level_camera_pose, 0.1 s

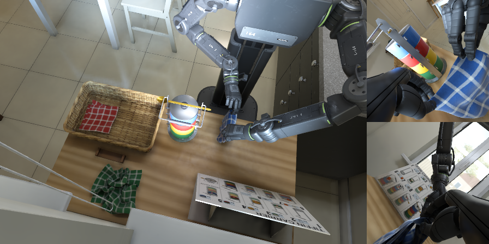R 254 935 485, -7 76 -65, 13 -63 -76, 0, tips 13 35 103, 19 47 104, 5 47 105, -9 36 47, -18 35 43. L 233 946 379, -4 100 2, 95 4 -32, 0, tips 13 -35 103, 19 -48 105, 5 -48 105, -8 -36 47, -19 -35 43. Base. Camera 1069, 4 91 42, 100 -4 0
R563734371493576435513437424000t500500500i500500500m500500500r500500500l500500500 L558737345496600502595504468000t500500500i500500500m500500500r500500500l500500500 B500500500

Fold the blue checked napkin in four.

R569736370486576437519440423000t500505498i499497499m500498499l501499501 L564738344492600503594509468000t501494498i500503499m500503499
